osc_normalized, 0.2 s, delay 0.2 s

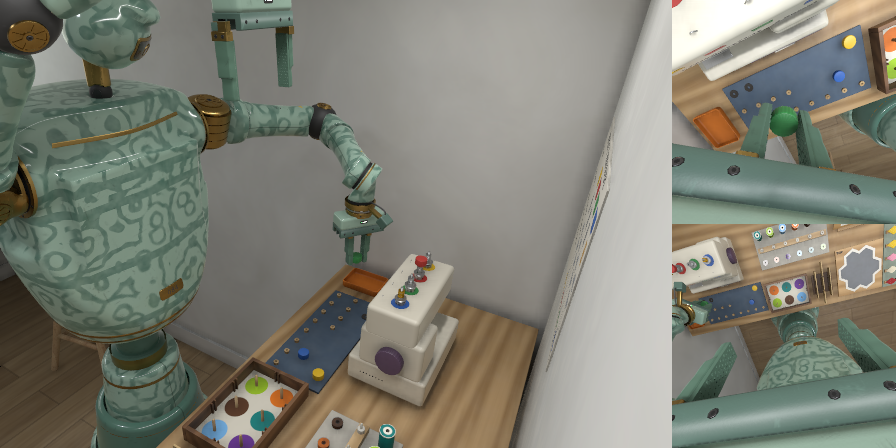R 381 11 712, 6 0 -100, 0 -100 0, 110. L 396 338 262, 1 -1 -100, -59 -81 0, 27. Base. Camera 801 -520 847, -42 78 -46, 87 50 4

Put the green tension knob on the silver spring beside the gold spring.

[0.000, 0.000, 0.000, 0.000, 0.000, 0.000, -1.00, 0.174, -0.017, 0.114, -0.002, 0.003, 0.226, 0.64, 0.000, 0.000, 0.000]
